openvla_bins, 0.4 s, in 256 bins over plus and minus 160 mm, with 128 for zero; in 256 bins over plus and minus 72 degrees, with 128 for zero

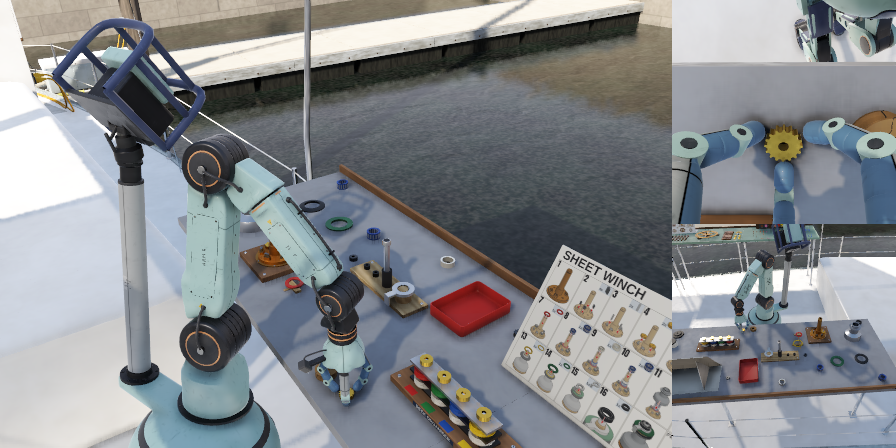R 21 357 1263, 5 87 49, 0 -49 87, 38, tips 0 -27 145, 23 14 145, -23 13 145. Base. Camera 941, -5 -87 -49

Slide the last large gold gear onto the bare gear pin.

128 129 129 128 128 128 56 128 135 128 123 125 128 133 125 128 128 128 128
